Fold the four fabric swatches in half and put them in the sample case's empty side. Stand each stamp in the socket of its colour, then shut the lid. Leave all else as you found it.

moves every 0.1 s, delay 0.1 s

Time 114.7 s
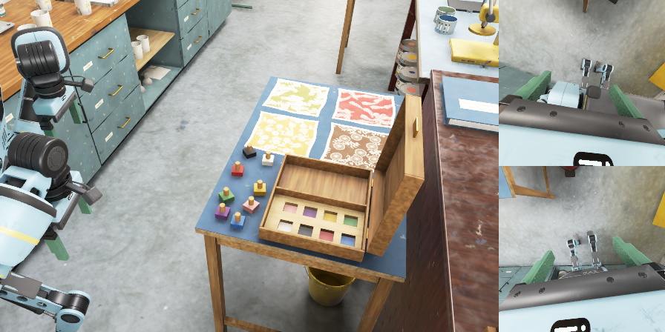C543 R410672375500600500491500400110e384654312 L385666448500600500492500400110e352640512

hold
R500498500 L500498500
R499492500e497491500 L499492500e498492500
R499484500e496483500 L498485500e496484500
R498478500500500499500e495478501 L498479500500500499500e495479499
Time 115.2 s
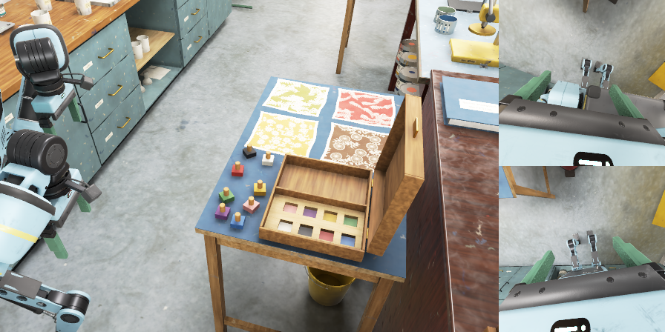C543 R410669375500600500491500400110e384653313 L385663448500600500492500400110e352638512

R499475500e495478503 L500475500e495478497
R500475500e496478504 L500475500e496478497
R501477500e496479503 L500477500e497479498
R501479500e496479502 L500479500e497479498
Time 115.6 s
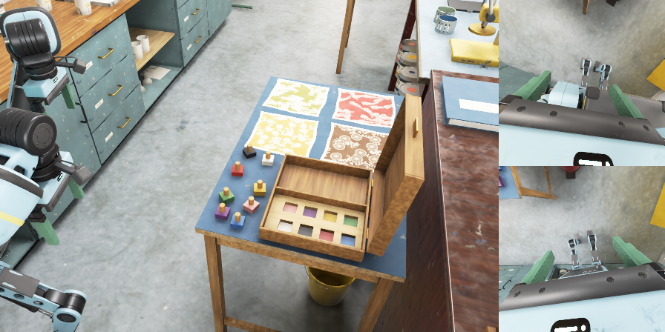C543 R409658375501600500491500400110e381643314 L384652448501600500492500400110e350629511

R500480500e496479501 L500480500e497479499
R500479500e496479501 L500479500e497479499
R500480500e497479501 L501480500e497479499
R500480500e497479501 L501480500e497479498
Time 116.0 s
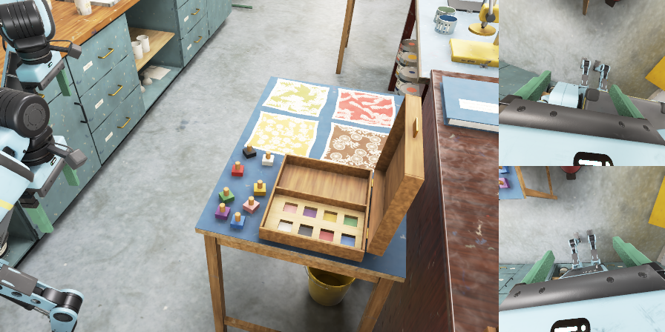C543 R409649375501600500491500400110e380633315 L385643448501600500492500400110e349619510

R500480500e497480502 L500479500e497479498
R501480500e497481502 L500480500e498480499
R501485500e498482500 L501485500e499480500
R502492500e499487498 L502491500500500501500e499484501
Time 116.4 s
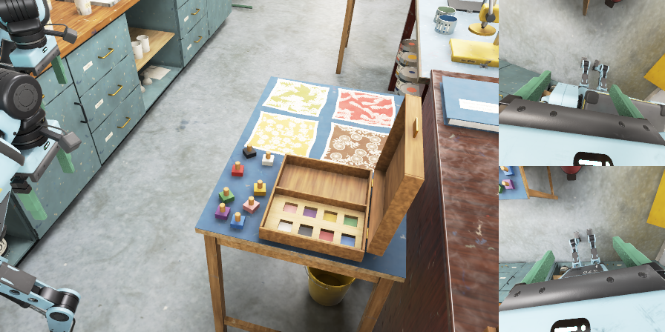C543 R409640375501600500491500400110e378625315 L385634448501600500492500400110e348610510

R502499500500500501500 L502498500
hold
hold
hold
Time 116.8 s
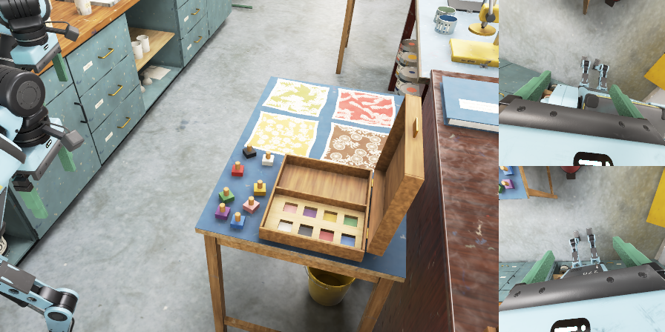C543 R410640375500600500491500400110e379622315 L386634448499600500492500400110e348606510

hold
hold
B500501500
B501503499
B501504499
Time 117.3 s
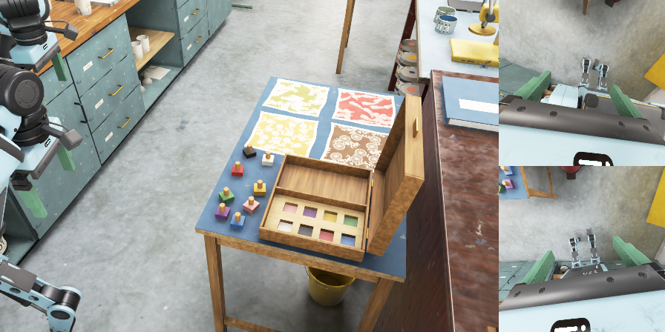C543 R410640375500600500491500400110e378622315 L385633448500600500492500400110e348606510

B501506498
B502507498
B502509498
B502510497
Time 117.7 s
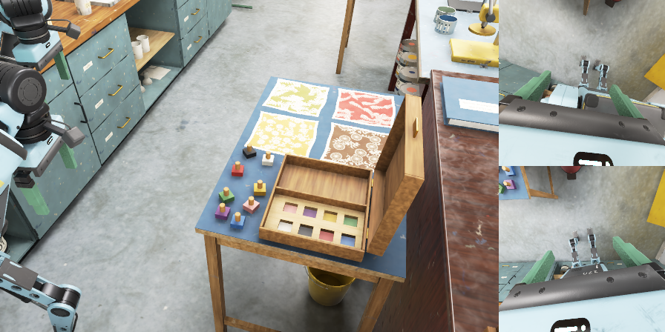C543 R410640377500600500491500400110e379622317 L386633450500600500492500400110e349606512

B503512496
B504514496
B504515496
B504516496
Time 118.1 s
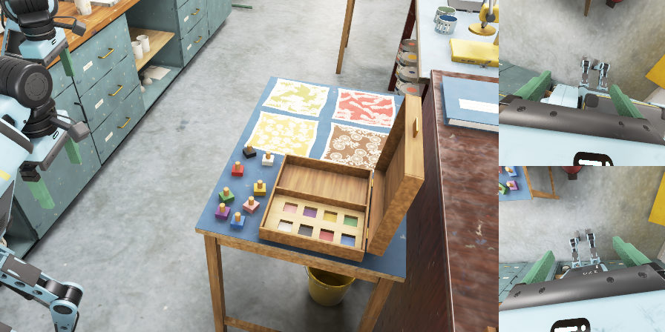C543 R412640381500600500490500401110e380622322 L388633455500600500491500400110e352606517

B504517495
B504519495
L500500500 B505520494
B505522494
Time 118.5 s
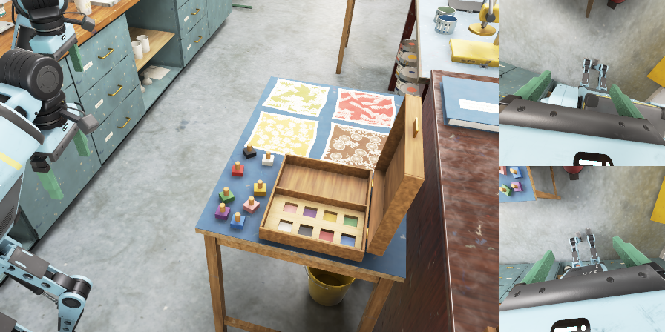C543 R414640387500600500488500401110e381622328 L392633461500600500489500401110e356606523

B506523494
B506524493
B506525493
B506527493
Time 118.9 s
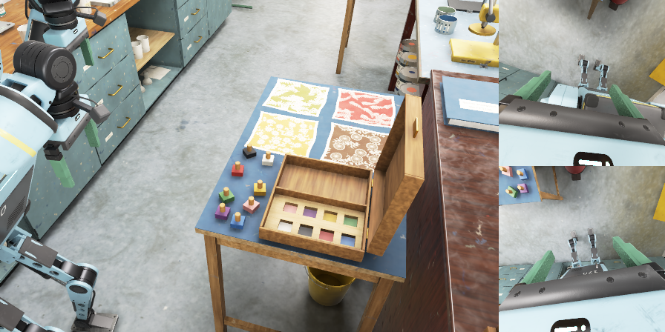C543 R417640394500600500486500401110e383622336 L396633469500600500487500401110e362606532

B507528492
B507529492
B508530492
B508531491
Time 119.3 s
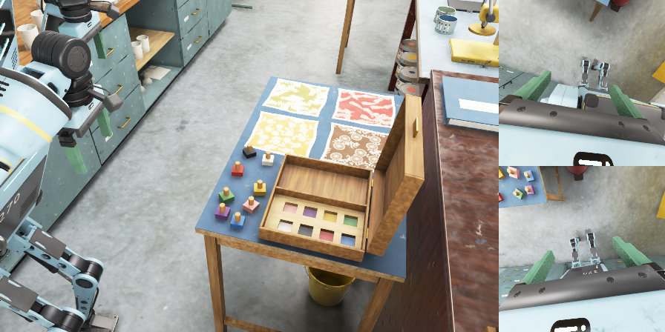C543 R421640404500600500484500401110e385621346 L402633479500600500485500401110e369606543

B508532491
B508533491
B508534490
B508535490
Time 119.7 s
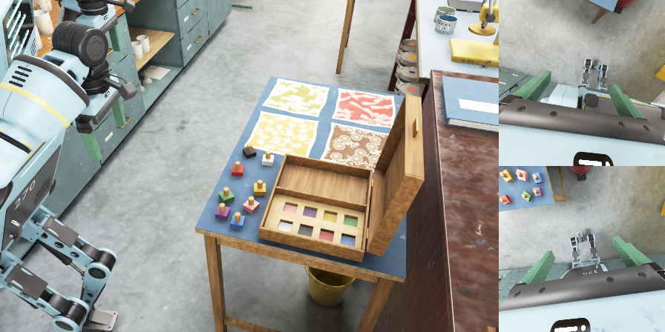C543 R426640414500600500482500402110e389622358 L409633489500600500482500402110e377606554

B509535490
B509536490
B509537490
B510538490
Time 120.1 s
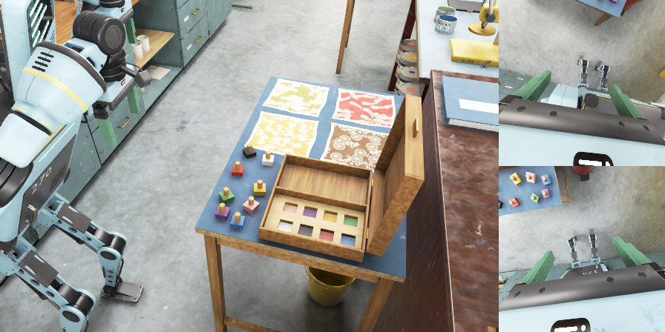C543 R431640425500600500478500402110e392621370 L416633501500600500479500402110e387606567

B510538489
B510539489
B509539489
B510539489
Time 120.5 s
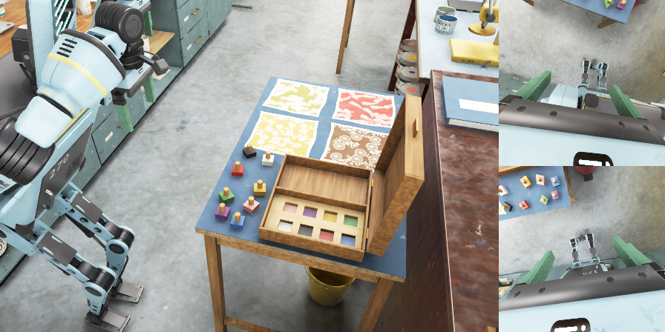C543 R438640438500600500475500403110e397621384 L425633514500600500476500403110e398606581

B510540489
B510540489
B510541489
B510541488
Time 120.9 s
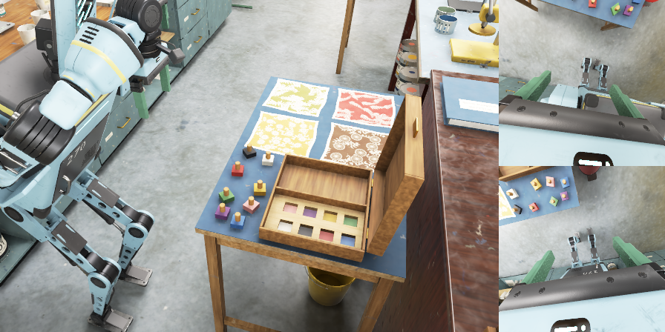C543 R445640450500600500472500404110e402621398 L435633527500600500473500404110e410606594

B510541488
B510541489
B510541489
R500500500 B510540488
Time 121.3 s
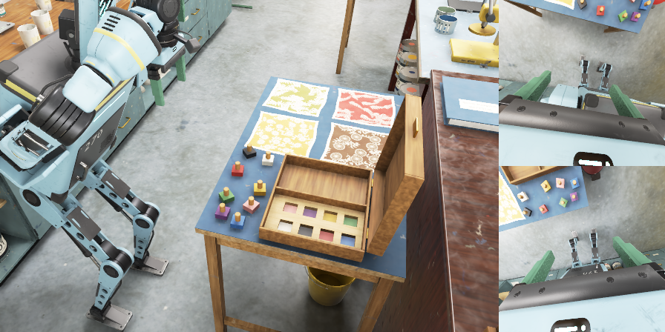C543 R452640463500600500469500405110e408621412 L445633540500600500470500405110e423606608

B510540488
B510541489
B510541489
B510540489
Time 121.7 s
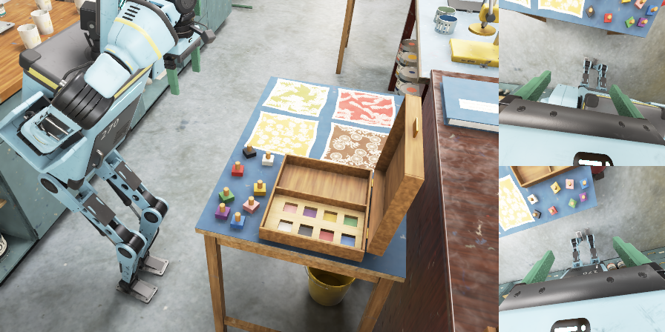C543 R460640475500600500465500406110e414621425 L456633552500600500466500406110e436606621

B510539489
B510539489
B510539489
B510539489
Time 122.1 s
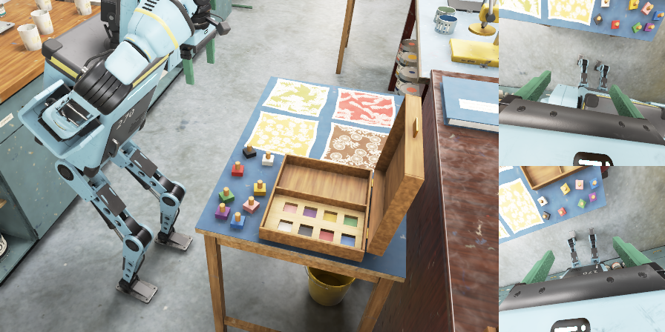C543 R469640486500600500462500407110e421621439 L467633564500600500463500407110e449606634

B509538489
B509537490
B509536490
B509536490
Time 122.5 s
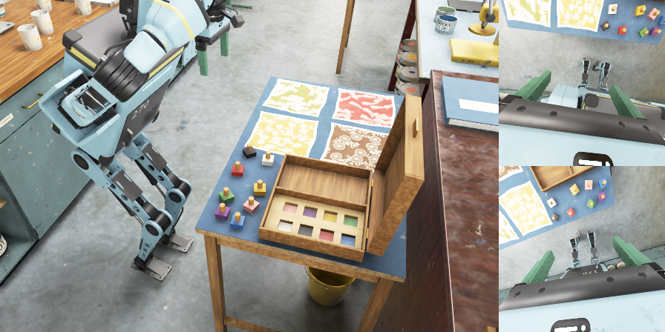C543 R477640498500600500459500409110e428621451 L478633575500600500460500408110e462606645

B509535490
B509534491
B508533491
B508533491
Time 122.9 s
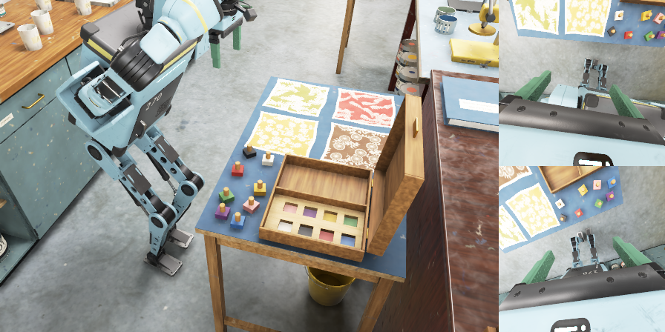C543 R485640507500600500456500410110e435621462 L489633585500600500457500410110e475606655

B508532491
B507530491
B507529492
B507528492
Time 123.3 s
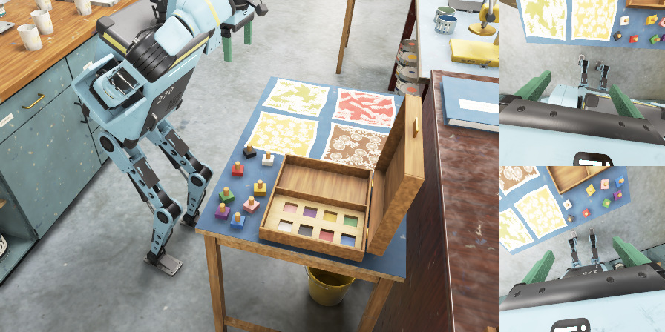C543 R493640516500600500454500411110e441621472 L498633593500600500455500411110e486606664

B507527492
B506526493
B506525493
B506523494
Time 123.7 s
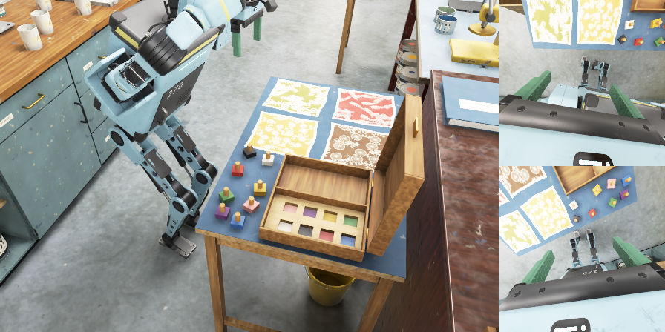C543 R499640523500600500452500412110e446621481 L507633600500600500453500412110e497606672

B505522494
B505521494
B505520494
B505518495
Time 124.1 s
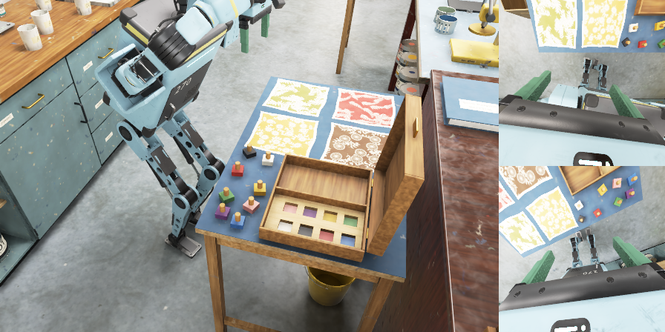C543 R505640530500600500450500413110e452621489 L514633606500600500451500413110e507606679

B504517496
B503515496
B503514496
B503512496
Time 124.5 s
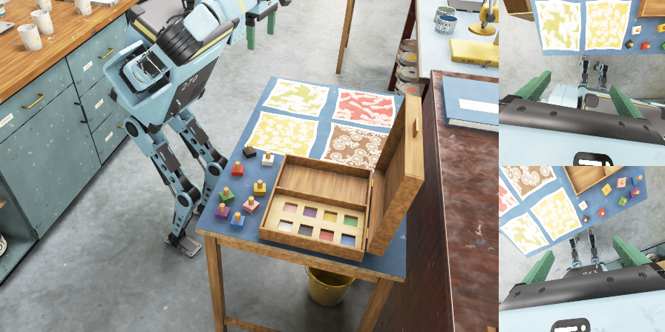C543 R509640533500600500449500414110e455621493 L519633610500600500450500413110e511606682

B503511497
B502509497
B502508498
B502506498
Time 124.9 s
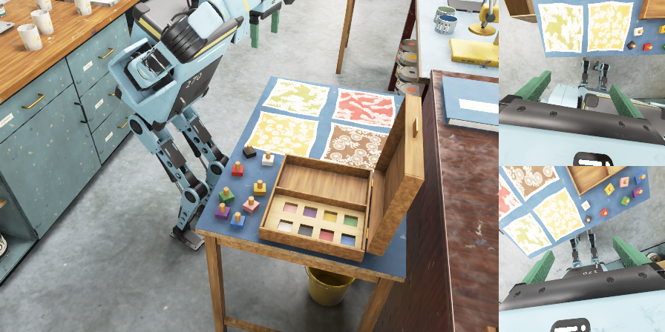C543 R512640536500600500448500415110e458621497 L523633613500600500449500414110e516606685

B501505499
B501503499
B500502500
hold
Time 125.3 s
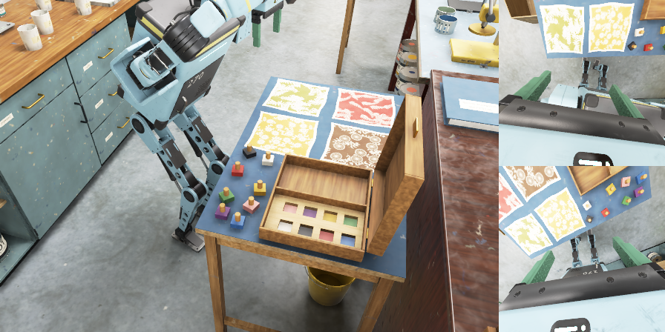C543 R513640538500600500448500415110e459621498 L524633614500600500449500414110e518606686

hold
hold
hold
hold
L501500501
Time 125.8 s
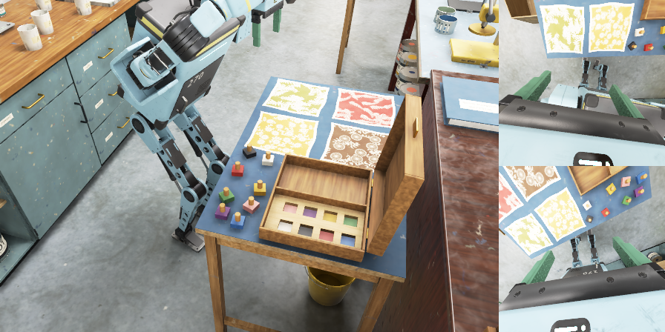C543 R513640538500600500448500415110e458621498 L524633614500600500449500414110e518606686

L502500503500499500500
L504500505499497499500
L506500507499496499500e495501508
L508499510499496498500e493501510
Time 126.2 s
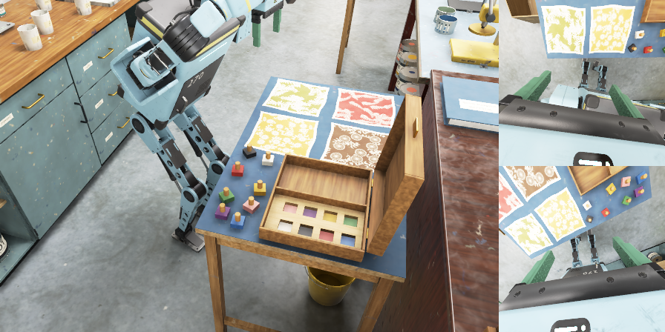C543 R513640538500600500448500415110e459621498 L525633616501600499451500413110e518607687

L510499513499495498500e494503512
L513500516498493498500e494505515
L515501519498492498500e493506517
L515501521498491498500e492508518
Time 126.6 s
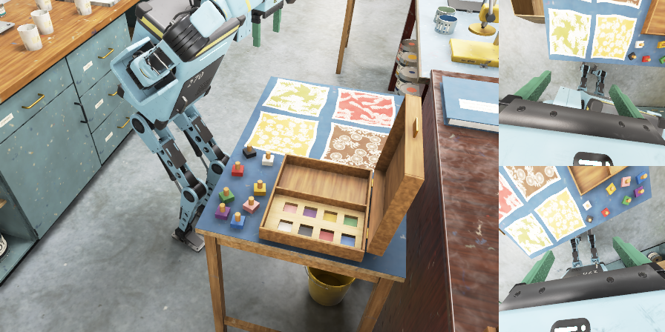C543 R513640538500600500448500415110e458621498 L530633622503600497459499409110e515608693

L516502524497490498500e491509520
L516503527497490498500e491511522
L517504529497490498500e491513523
L517507530497490499500e492516523
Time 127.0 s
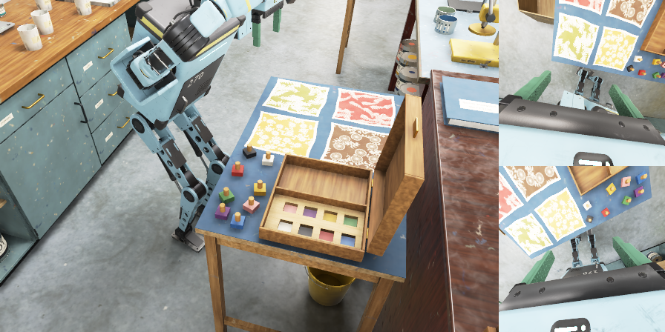C543 R513640538500600500448500415110e458621498 L537634633507600494473496404110e511612701

L517509532496489500500e492518524
L517512533496489500500e492520524
L516515532496490500500e493522523
L516518531496491501500e495524522
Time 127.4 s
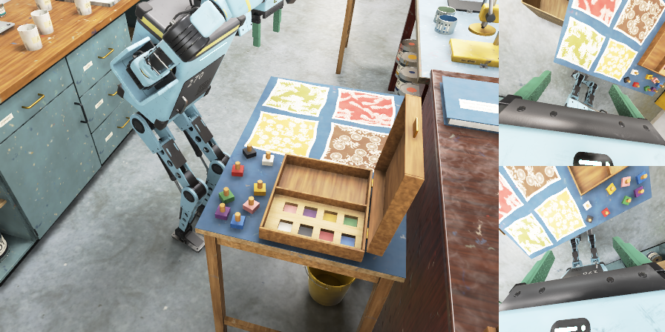C543 R513640538500600500448500415110e458621498 L544639648508599489489490401110e508620712

L515520530496492502500e497526521
L514523528496492503500e498528519
L513526524496493503500e500529517
L513529520496495503500e503531515
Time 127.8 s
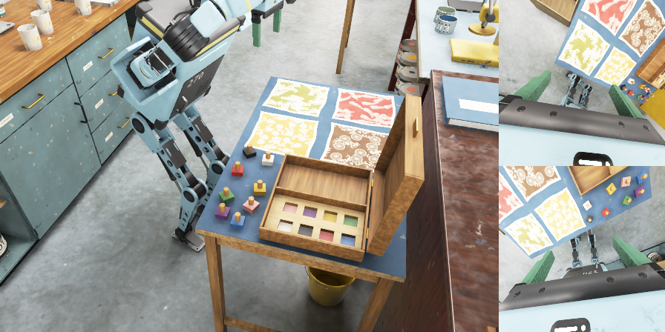C543 R513640538500600500448500415110e458621498 L551648660507598483502483402110e506632721

L512531516497496504500e505530512
L512532512498497504500e508530509
L511532507498499504500
L510532502498500504500e512529504
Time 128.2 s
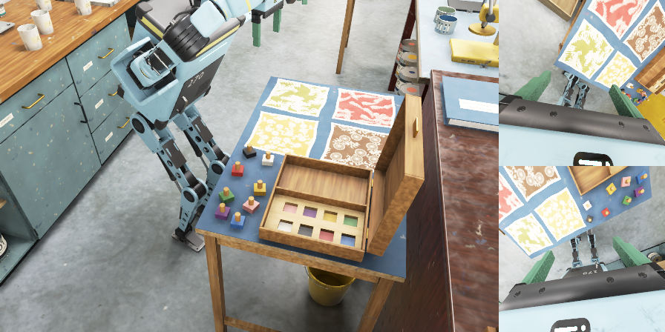C543 R513640538500600500448500415110e459622498 L556662667502597478508478403110e508646727

L509532497499501503500e514528501
L508531492500502503500e516527499
L507529489500504503500e519524495
L507527486501505502500e518520494
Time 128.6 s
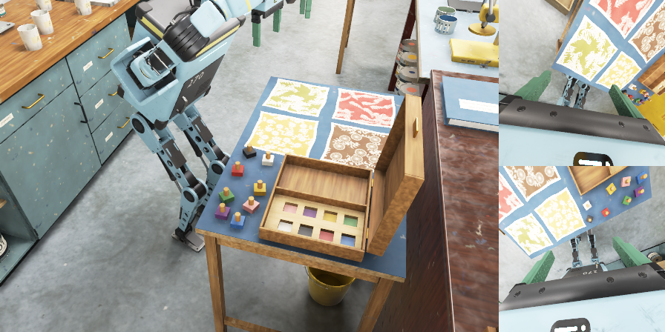C543 R513639538500600500448500415110e459622498 L559676665496597476507476403110e514659728

L506525484502505501500e521519491
L505522482502505501500e520517491
L504520480502506500500e520512489
L504518480503507500500e519509488
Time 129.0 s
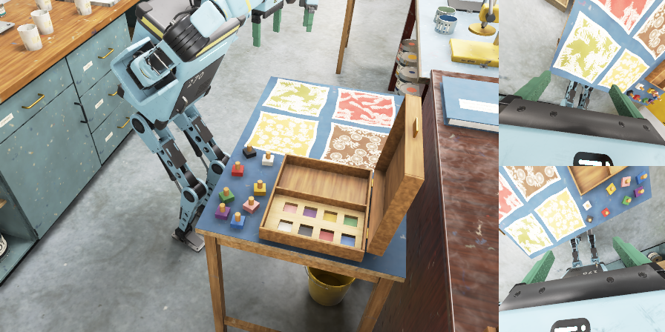C543 R513640538500600500448500415110e459622498 L562687658492597479499479402110e523667724

L503515481504507499500e519508487
L502514481504506498500e517505487
Re500499500 L501512482504506498500e516502487
Re500500501 L502509484504506498500e515499487
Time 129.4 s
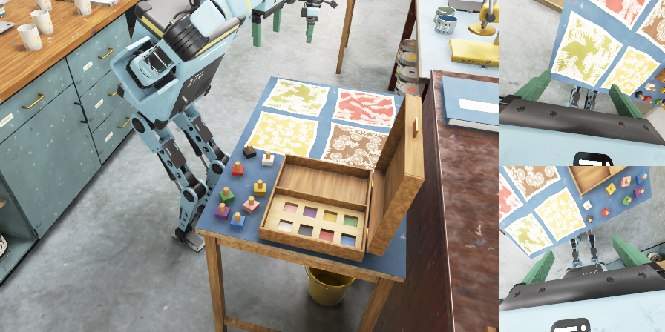C543 R513639538500600500448500415110e458621498 L563694649492599485489484402110e531670719

L501507485505506497500e515500487
L501506486504505497500e513498489
L501506487504505497500e511496490
L501505490504504497500e509495491
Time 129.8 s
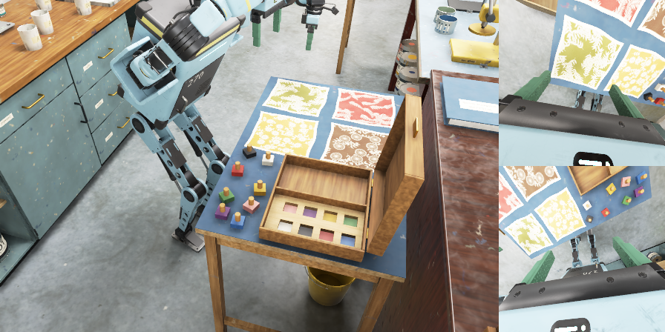C543 R513639538500600500448500415110e458621498 L564697643495600492480491402110e537670713

L500504491503504497500e508496492
L500503493503503498500e507497493
L500502494503503498500e506497494
Re500499501 L501501495502502498500e504496495
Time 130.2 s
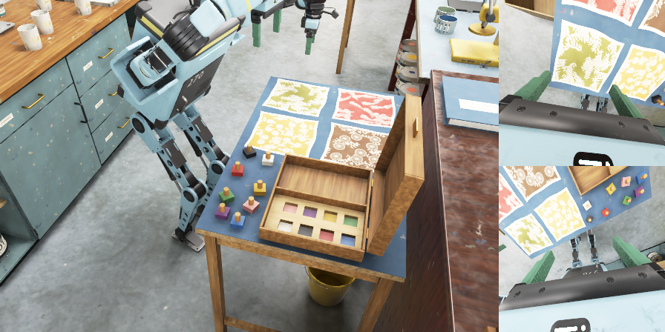C543 R513640538500600500448500415110e458621498 L564698639498600498475498403110e541668709

L501501497501501499500
L500501499501501499500
L500500499
L500500499500500500500
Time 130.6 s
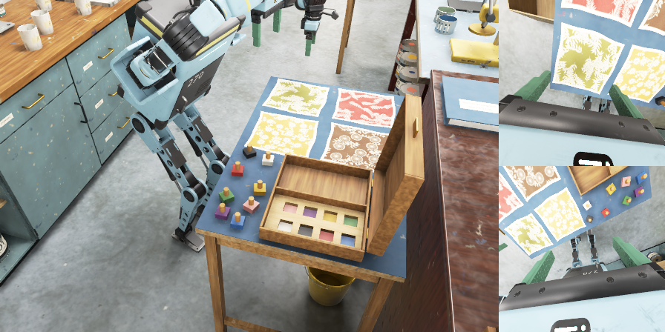C543 R513640538500600500448500415110e458621498 L564699638500600500472500404110e542667708

L500500500
hold
R500500500500500500460 L500500500500500500460
R499505501500500500460 L500501495500500500460
R499513502500499500460 L500502488500500500460
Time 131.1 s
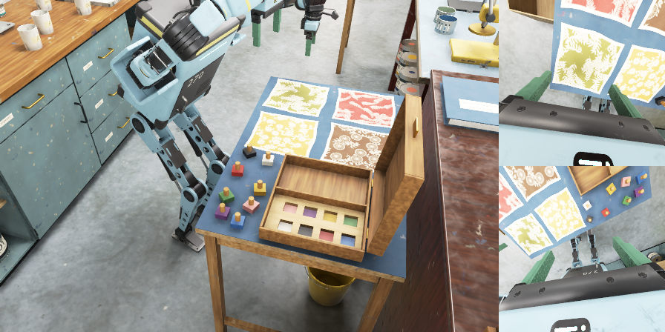C543 R513640538500600500448500415109e458621498 L564699638500600500473500404100e542667708

R499524503500498500460 L500504479500500500464
R498533505500497500470 L500506470
R497537506500496500500 L500508466
R497538507500497500500 L500509466e516496474
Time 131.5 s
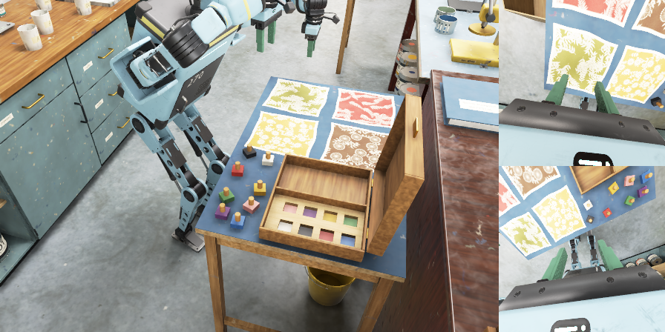C543 R513649539500600500450500413051e459625494 L564701629500600500473500404050e547667701

R497538509500497500500 L499510467
R497538509501496500500 L499510467
R498538509501496500500 L499512468
R499537510500497500500e505513496 L498512468
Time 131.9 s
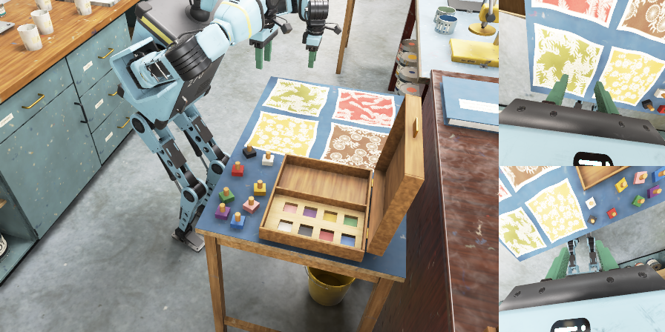C543 R511666543500600500455500411050e460633489 L564705615500600500473500404050e554666689

R499536511500497500500e506512498 L498512469
R498536511500497500500e508515498 L498512470
R498537511500497500500e510517499 L498513470
R499537511500496500500e509516499 L497514470500500501500
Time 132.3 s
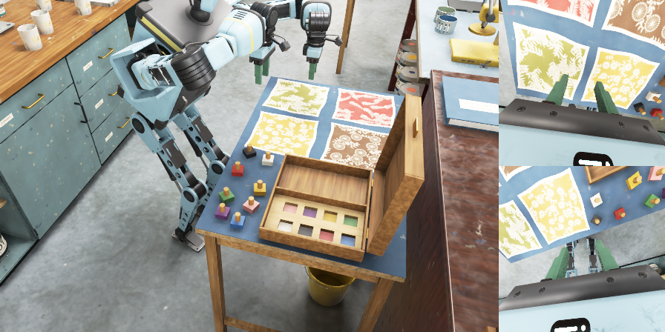C543 R511682547500600500459500409050e463639488 L563710601500600500473501404050e559668676

R499536512501496500500e510516501 L497514472
R499536512500497500500e510514502 L497514472499500500500
R499535512500497500500 L496514472
R500535513500497500500 L495515473
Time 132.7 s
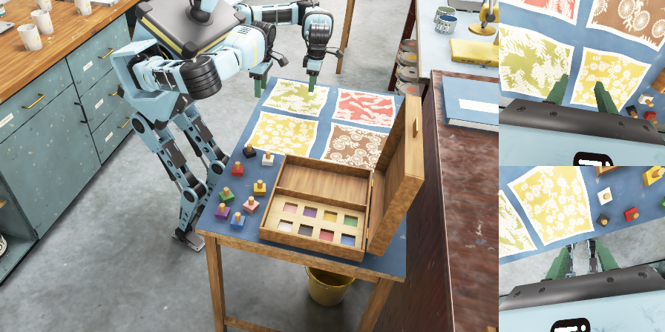C543 R510698552500600500464500407050e468646489 L562717588500600500473500404050e562670664

R500536513 L496517474
R500535514500498500500 L496517475
R500534516 L496518475
R501534517501498500500e515515512 L495519475
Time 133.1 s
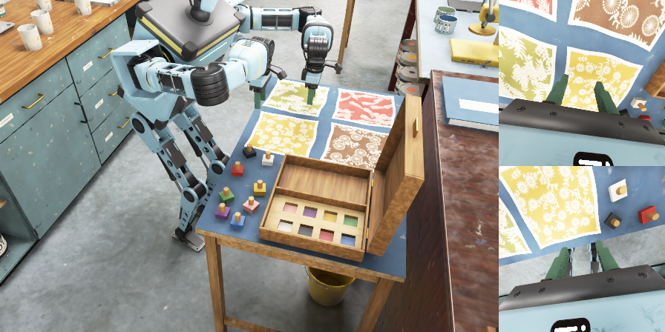C543 R510714558500600499468499405050e473654491 L561724577500600500473500404050e562674653

R501534517 L495521476500501500500e498507477
R502534518500499500500 L495522477
R502531517500499499500 L496519478
R501529516500498500500 L496519481
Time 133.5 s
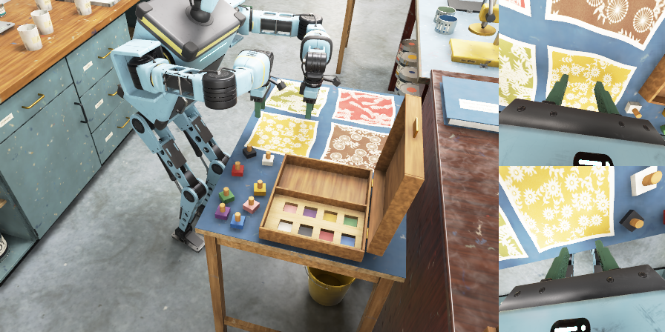C543 R511729566500600500470500405050e480660497 L559732566500600500472500404050e562677642

R501522513 L496515485
R501516509 L497511490
R501509505 L499506494
hold
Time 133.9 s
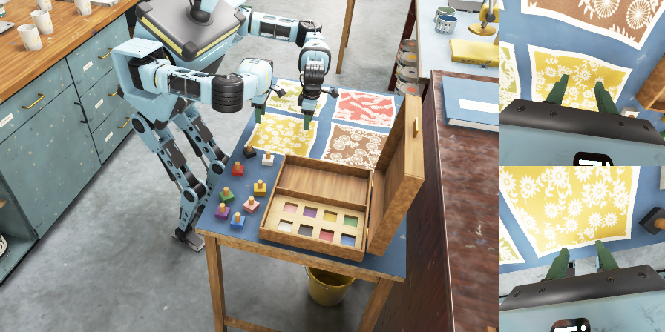C543 R511739572499600500471500404050e484667502 L557739559500600500472500404050e560681636

hold
R499500500 L499501500
R500503501 L500504500
R500508501 L500508500
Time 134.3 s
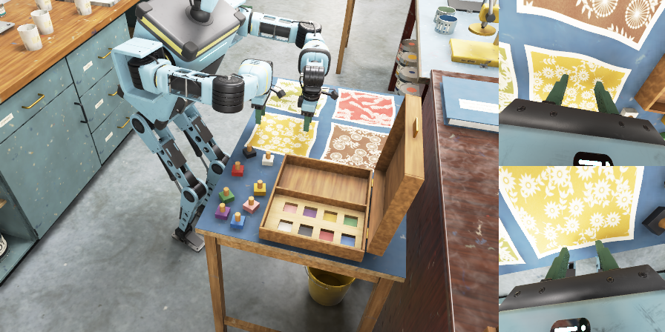C543 R511740572500600500471500404050e484667502 L557740559500600500472500404050e560681635

R500513501500499499500 L500512500
R500515501 L500515500
R500514501 L500515500
R500513501 L500513500
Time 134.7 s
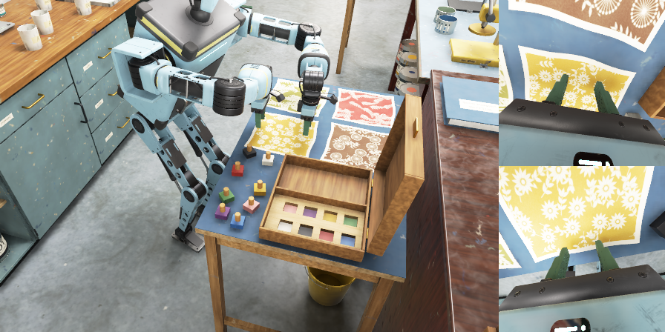C543 R511746573500600500472500404050e485670503 L557746559500600500472500404050e560684635

R500510501501500500500 L500510500499500500500
R501507501 L500507500
hold
hold
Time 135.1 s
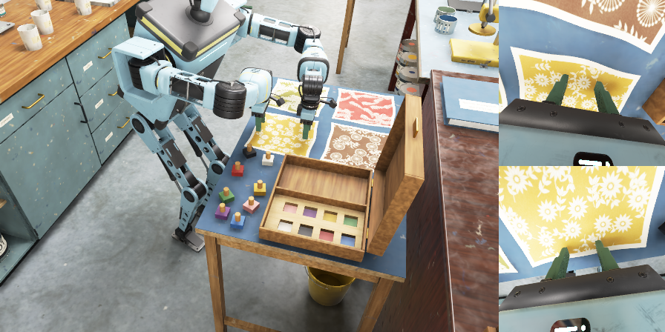C543 R512750573500600501472501404050e485673503 L557750559500600499472499404050e559686635

hold
R499501500 L500501500
R499502500 L500502500
R500503500 L500503500
L500503500
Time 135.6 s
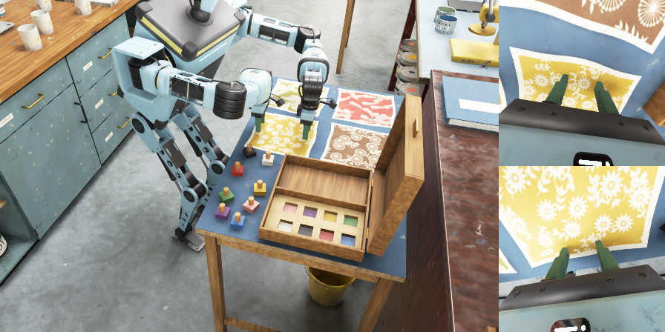C543 R512750573500600501472501404050e485674504 L557750559500600499472499404050e559686635

R500502500 L500503500
hold
hold
hold
